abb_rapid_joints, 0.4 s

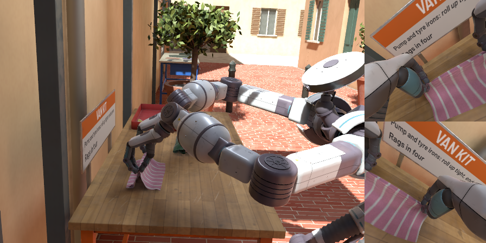R joints 137 36 -96 96 61 -70 67, 891 -88 927, 7 0 -100, 100 -1 7, 0, tips 21 50 152, 30 69 154, 6 65 152. L joints 123 40 -77 96 55 -76 55, 900 136 928, 7 0 -100, -100 2 -7, 0, tips 22 -49 152, 30 -69 154, 6 -69 153. Torso joints 266. Base. Camera 749 1429 1459, 0 -97 -26, -100 -1 4
T_ROB_R: MoveAbsJ [137.3,36.4,-96.3,95.9,61.1,-70.2,66.7], vmax, fine, tool0;
T_ROB_R: g_MoveTo 0.0;
T_ROB_R: Set_thumb [21.3,50.1,151.9];
T_ROB_R: Set_index [29.7,68.8,154.2];
T_ROB_R: Set_middle [5.8,65.0,152.4];
T_ROB_L: MoveAbsJ [123.5,40.1,-77.0,95.5,55.1,-76.5,54.7], vmax, fine, tool0;
T_ROB_L: g_MoveTo 0.0;
T_ROB_L: Set_thumb [22.4,-49.4,151.5];
T_ROB_L: Set_index [29.8,-69.2,153.8];
T_ROB_L: Set_middle [6.1,-69.1,153.1];
Set_torso [265.6];
Set_base [0.0,0.0,0.0];

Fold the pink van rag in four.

T_ROB_R: MoveAbsJ [137.3,36.5,-96.1,96.1,61.1,-70.1,66.8], vmax, fine, tool0;
T_ROB_R: Set_thumb [23.7,63.9,146.9];
T_ROB_R: Set_index [29.2,57.7,150.2];
T_ROB_R: Set_middle [5.9,65.2,152.1];
T_ROB_L: MoveAbsJ [123.6,40.1,-76.9,95.6,55.0,-76.6,54.7], vmax, fine, tool0;
T_ROB_L: Set_thumb [23.5,-60.7,147.1];
T_ROB_L: Set_index [29.4,-60.3,150.6];
T_ROB_L: Set_middle [6.3,-66.3,151.9];
Set_base [0.0,-0.2,0.0];
